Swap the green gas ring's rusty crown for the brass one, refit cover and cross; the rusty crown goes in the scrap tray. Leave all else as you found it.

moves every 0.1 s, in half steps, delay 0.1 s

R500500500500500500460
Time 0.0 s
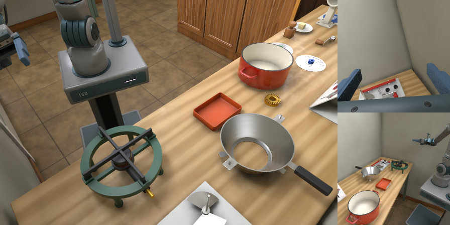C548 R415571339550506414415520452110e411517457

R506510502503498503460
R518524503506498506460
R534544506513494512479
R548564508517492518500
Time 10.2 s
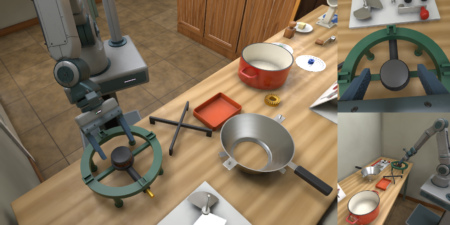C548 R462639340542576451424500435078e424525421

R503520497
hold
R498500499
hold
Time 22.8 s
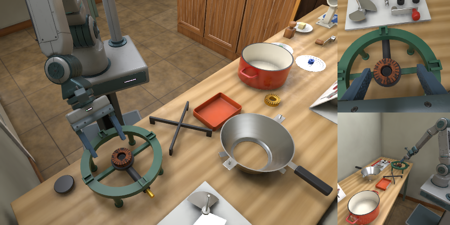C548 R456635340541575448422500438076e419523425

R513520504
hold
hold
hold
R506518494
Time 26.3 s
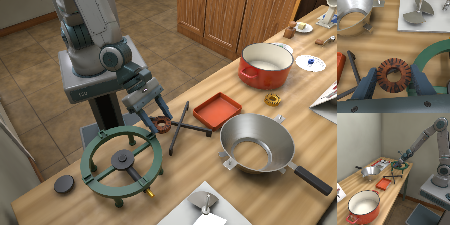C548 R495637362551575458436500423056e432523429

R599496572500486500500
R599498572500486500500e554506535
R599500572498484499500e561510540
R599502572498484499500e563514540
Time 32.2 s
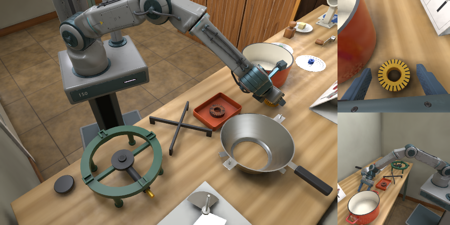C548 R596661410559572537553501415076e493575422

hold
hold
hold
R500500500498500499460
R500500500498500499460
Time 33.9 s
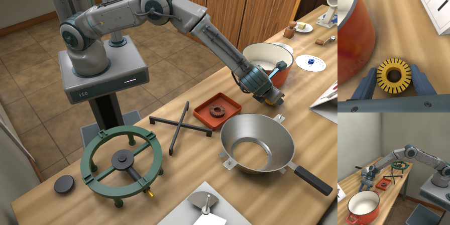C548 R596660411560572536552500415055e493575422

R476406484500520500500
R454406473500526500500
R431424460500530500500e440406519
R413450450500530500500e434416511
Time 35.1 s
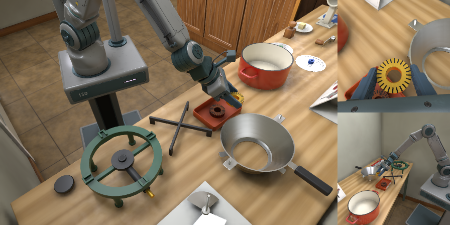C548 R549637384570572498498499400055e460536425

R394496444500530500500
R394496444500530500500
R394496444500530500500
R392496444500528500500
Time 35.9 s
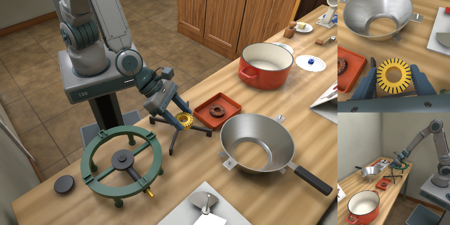C548 R506636361563571470458500409055e442527427

R392496444500530500500
R392496444500530500500
R393498446500530500500
R393504446500528500500
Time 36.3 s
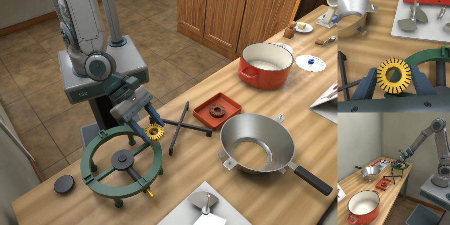C548 R484635350556572458440499420055e436525427

R400514450500528500500
R413524456500526500500
R442530472499518502500
R469528484499512502500
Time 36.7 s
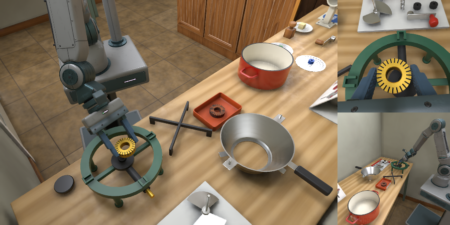C548 R465639341547572448426500433055e433526423

R491518495
R498506499
hold
hold
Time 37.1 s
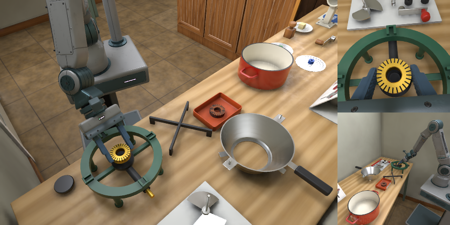C548 R463642339544572446424499435055e435528420

hold
R502508501
R500516500
R500520500
R500514500
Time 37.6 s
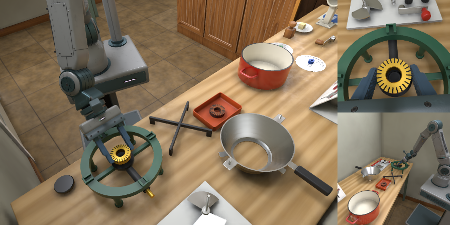C548 R463643339545572447424499435055e436528419

R499514502
R500512500
R500508500
hold
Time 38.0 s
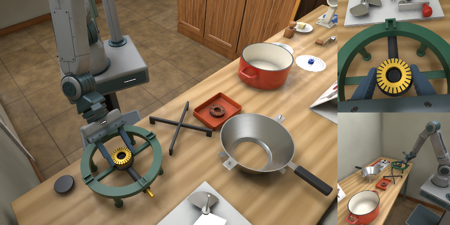C548 R463647339545572447424499435055e438530416

R498502501500502500500
hold
R500502500500500500500
R500500500
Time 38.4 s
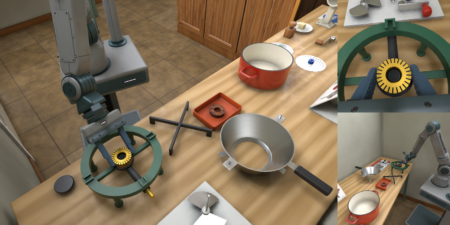C548 R463647339545571446423500436055e438530416

hold
hold
R500502500500500500523
hold
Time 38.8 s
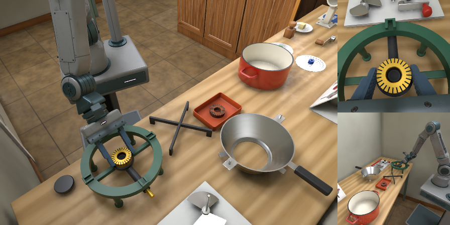C548 R463647339545571446423500436055e438530416

hold
hold
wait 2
R500480500
R496458499
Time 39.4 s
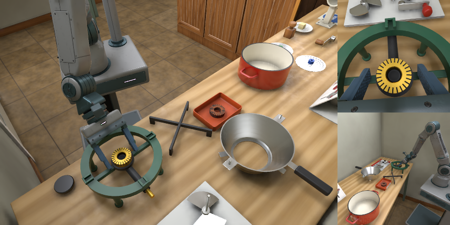C548 R463647339545572446423500436078e438530416

R482432497500502500500
R463424493501504502500
R429440485501506502500
R401466480504508501500
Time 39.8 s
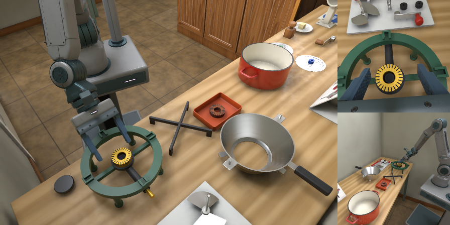C548 R458634338543572446422499437078e430525424

R386486477504508501500e474498496
R384492477504506501500e478502489
R385498479501506502500e479508479
R388508478501506502500
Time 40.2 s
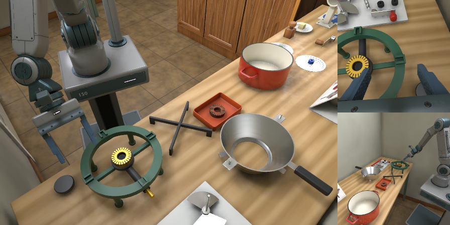C548 R438631334540573446420500440078e424523425

R405538483503508503500
R427570486504508501500
R461596492504506501500
R484598497502506501500
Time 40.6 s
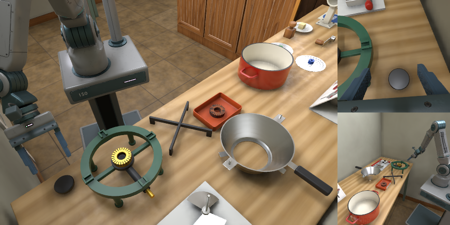C548 R418640330536575445417500445078e421528415

R498580501
R499554502499504502500
R500526500
R502508501
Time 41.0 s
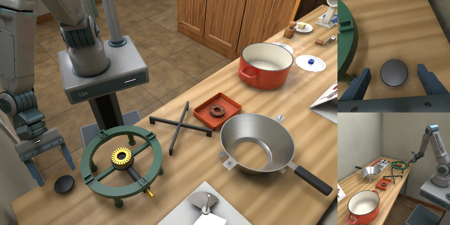C548 R417655330534576444415500447078e422536402

hold
hold
R504518493
R509536486
R511544485
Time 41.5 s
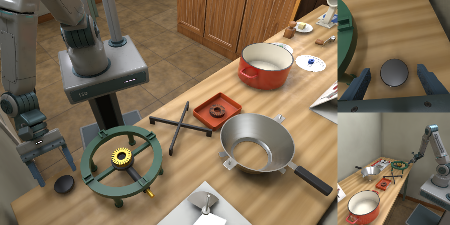C548 R417655330534576444415500447078e422537401

R507536490
R503522497
hold
hold
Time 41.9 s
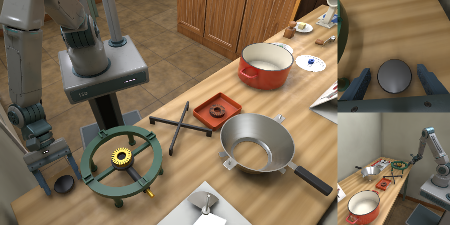C548 R419664328534576444415500447078e424543394

hold
hold
R500500500502500501460
R500500500502500501460
R500500500500500500460
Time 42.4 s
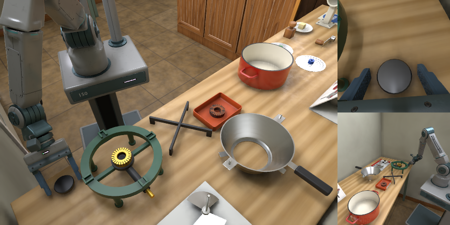C548 R419664327534576445415500447072e424543394

R500500500500500500490
R500500500500500500490
R500500500500500500490
hold
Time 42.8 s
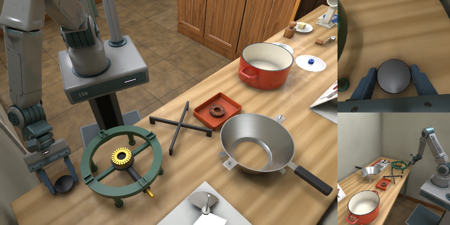C548 R419664327534576445415500447057e424543394

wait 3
R500486500
R500470500
R500444500500498500500
R506422502500496500500e495454557
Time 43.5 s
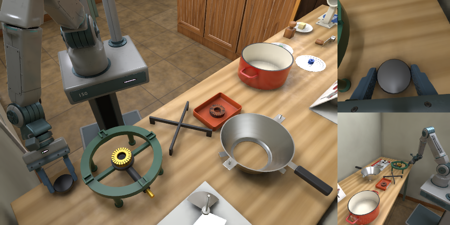C548 R419661327534576445415500447057e424541396

R518404503500494500500
R535396509498494499500
R557404513498494499500
R576418519500494500500
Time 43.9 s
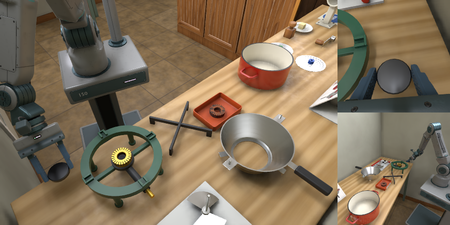C548 R422644328536576446417500444057e423531410

R595442523500492500500
R605460526500492500500
R610480530500492500500
R610496530501492498500
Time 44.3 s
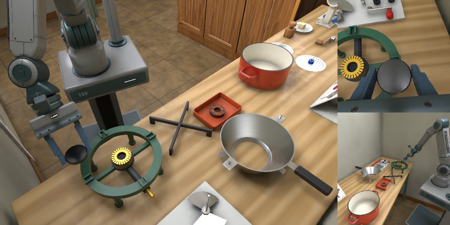C548 R437632332538576447419499441057e424524425

R601520527501494498500
R583540521500494500500
R552548514
R523540507500496500500
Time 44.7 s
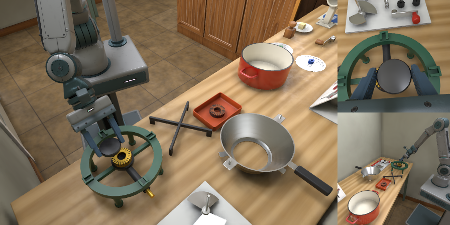C548 R460634338541576450422500437057e429524426

R504522501
R498508499
hold
hold
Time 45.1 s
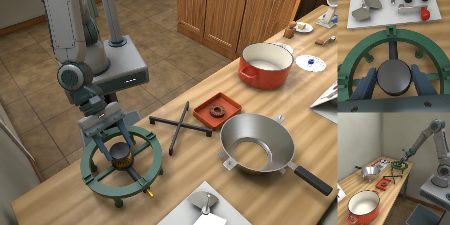C548 R463639339542576450424500436057e433526422

hold
R500508500
R500516500
R500520500
R500516500
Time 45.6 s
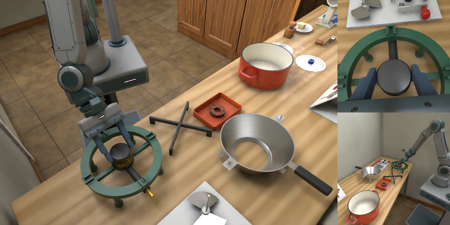C548 R463641339542576450424500436057e433527421

R501514502
R501512502
R499508502
hold
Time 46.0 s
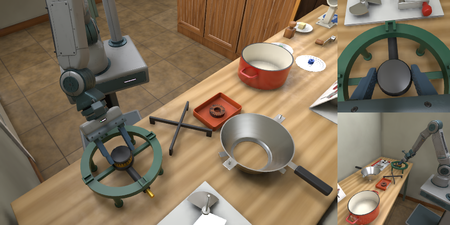C548 R463644339542576450423500436057e435528419

hold
R500502500500500500521
hold
hold
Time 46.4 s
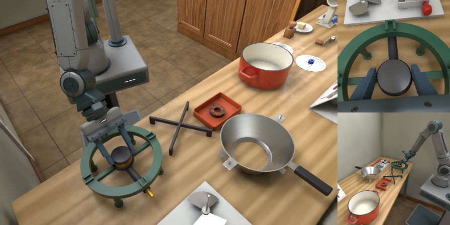C548 R463645339542576450423500436070e435528419

hold
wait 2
R500482500500500500482
R502462501
R511438512500492500500
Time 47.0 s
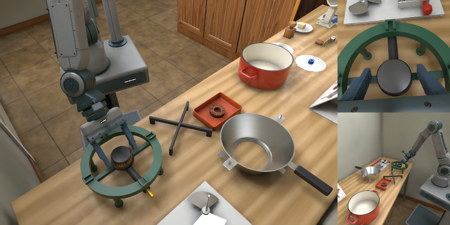C548 R463644339542576450423500436062e435528419

R523430526500484500500
R543450551500478500500
R563480574500474500500
R576506586501472498500
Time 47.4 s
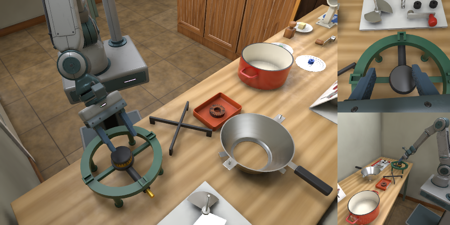C548 R467632344546576454430500429060e429523429

R576514586501474498500
R572520587500474500500
R572522587500474500500
R570532584500474500500
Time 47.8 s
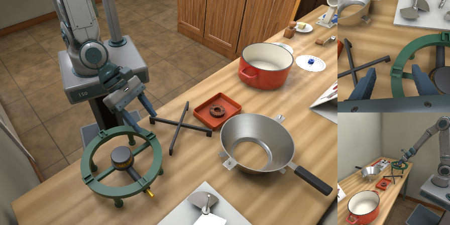C548 R483634362554576463444500417060e430521434

R566544577501474498500
R553562565501474498500e558522474
R540570548500476500500
R523562528500482500500
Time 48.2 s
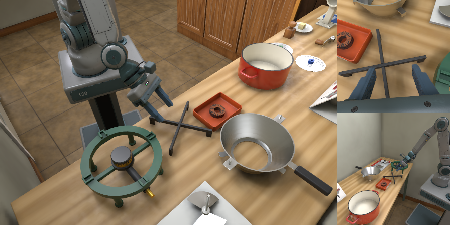C548 R496643377560575474460500408060e437524432

R509544513500490500500
R501524504500494500500
hold
hold
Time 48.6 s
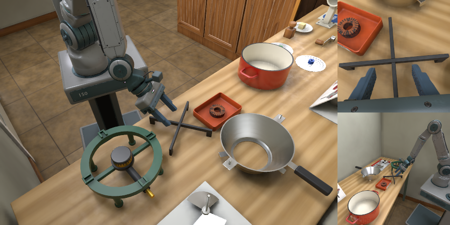C548 R499652381562576479468500405060e446528426

hold
hold
hold
R507518496500500500480
R514536494
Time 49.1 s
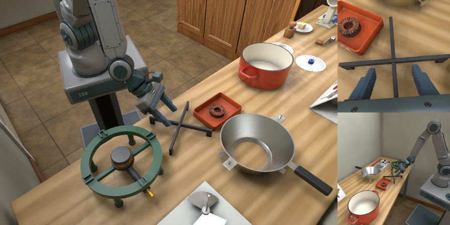C548 R499653381562576479469500405060e446529426

R516544495
R512536495
R504520499501502498500
hold
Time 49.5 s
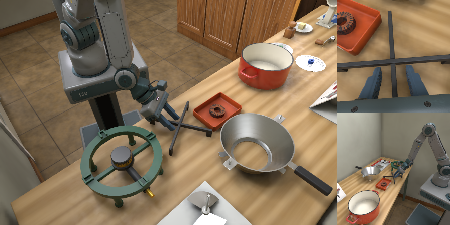C548 R502660380562576479469500405040e453534422

R500500500500500500500
R498500499
hold
hold
R500500500500500500460
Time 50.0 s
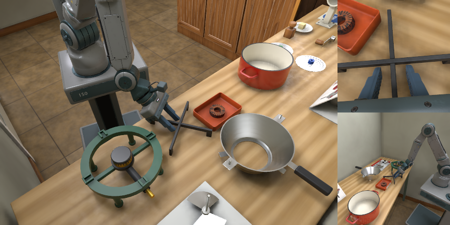C548 R502661380562575479468500405040e454534421

hold
hold
hold
hold
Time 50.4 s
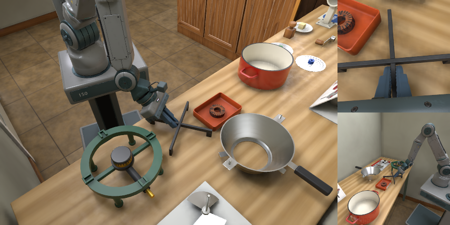C548 R502661380562575479469500405008e454534421

hold
R500486500
R500468500500502500500
R500436500501506498500
R497408497499512498500
R494388492499518498500
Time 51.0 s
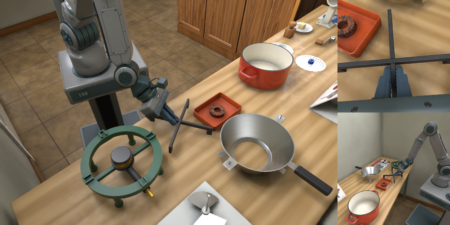C548 R502655380561576479467500406008e449531425

R487382488499520498500
R473386473498522499500
R453398456498522499500
R433424438501524498500
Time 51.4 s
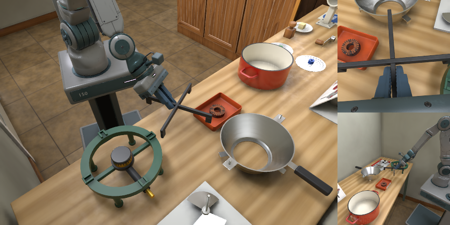C548 R499633378558576470455500411008e431521439

R418452427501524498500
R409478422500524500500
R406494419500522500500
R405510421500522500500
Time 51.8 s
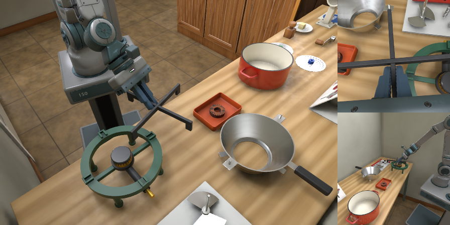C548 R486623366554576462442500418008e423518444

R409522422498522499500
R419540431498522499500
R432554443498520499500
R456556466500516500500
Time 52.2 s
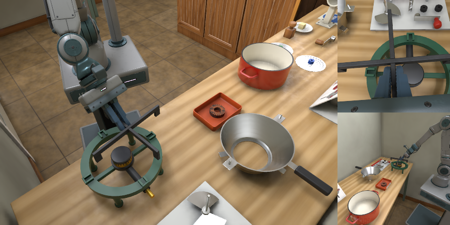C548 R465627348546575454429500429008e424520435

R478544485500512500500
R494522498
hold
R502498501
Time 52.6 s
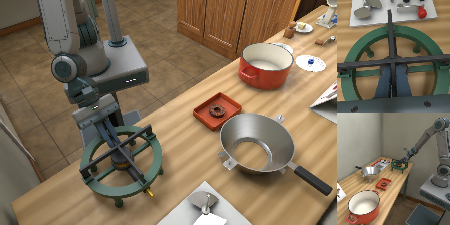C548 R459636343542576450423500436008e427523427

hold
hold
R499504502
R499510502
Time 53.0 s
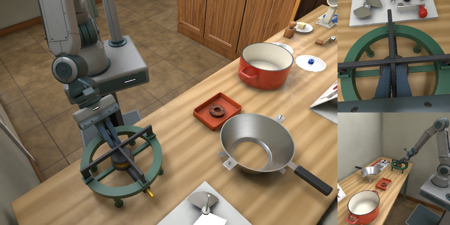C548 R460637343542576450423500436008e428524427

R499514502498500499500
R500512500
R499512502
R500510500
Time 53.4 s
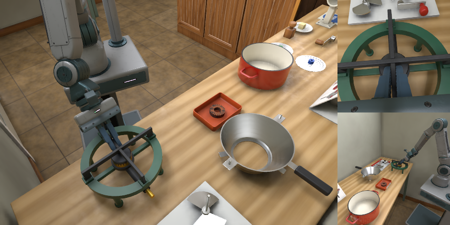C548 R460640343542575449423500436008e429525425

R500506500
hold
hold
R500500500500500500540
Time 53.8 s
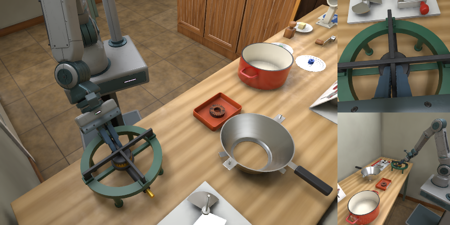C548 R460641343542575449423500436008e430525423

R500500500500500500540
R500502500500500500540
R498502499500500500530
hold
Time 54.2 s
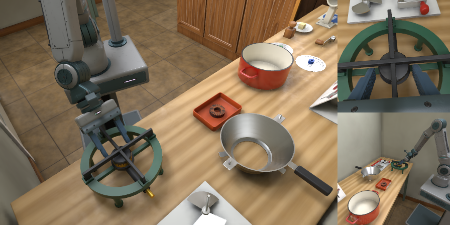C548 R460641343542575450423500436074e430525423

hold
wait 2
R496480505
R493456510
R486422519
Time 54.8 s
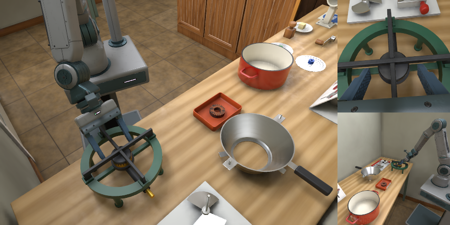C548 R459640343542575450424500436078e429525424

R480404523
R478394525
R480398525
R483418520
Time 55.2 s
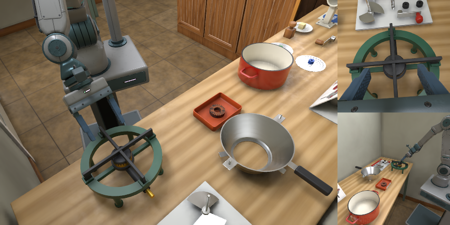C548 R456622348542575449423500436078e420519441

R488444513
R494472506
hold
hold
